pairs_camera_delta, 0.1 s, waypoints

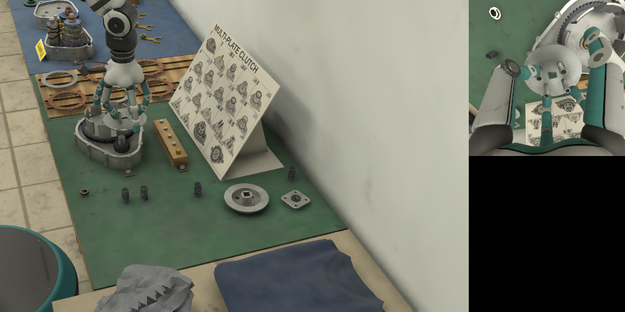R -283 -119 1677, -6 82 57, 72 -36 59, 59, tips 0 -31 147, 86 -28 146, 29 39 147, -19 27 147, -86 -28 147. Base. Camera 1859, 6 -81 -58

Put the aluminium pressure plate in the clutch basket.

position x=-49 y=-51 z=+50 rotation rx=+0.3 ry=-0.1 rz=+0.3 grip=-14 thumb thumb_x=+0 thumb_y=+10 thumb_z=-4 index index_x=+0 index_y=+0 index_z=+0 middle middle_x=-6 middle_y=-7 middle_z=-2 ring ring_x=+6 ring_y=-7 ring_z=-3 little little_x=+0 little_y=+0 little_z=+0 | base forward=+0 left=+0 turn_left=+0.0
